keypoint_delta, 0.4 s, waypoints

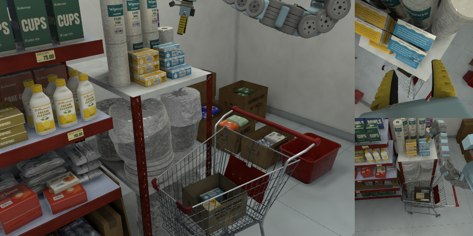R 10 344 1789, -22 97 -7, 15 11 98, 78. Base. Camera 1840, -1 42 91, 100 3 0

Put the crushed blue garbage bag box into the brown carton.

R491527506488476473404473446 B500500500
